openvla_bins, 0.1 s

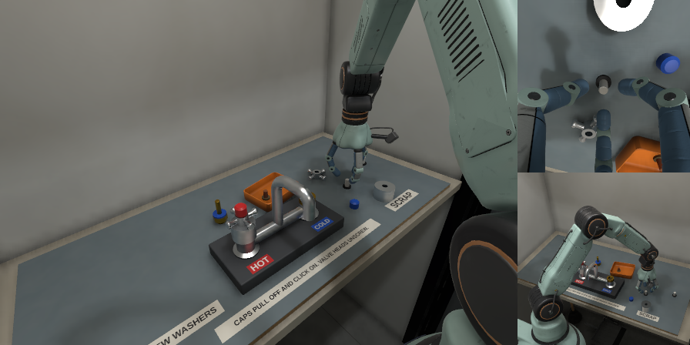R 243 2 737, 8 85 52, -81 36 -47, 39, tips 0 -28 146, 24 13 146, -24 14 146. Base. Camera 456, -8 -86 -51

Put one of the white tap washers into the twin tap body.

129 132 130 128 128 128 59 128 132 128 125 126 127 131 126 128 128 128 128
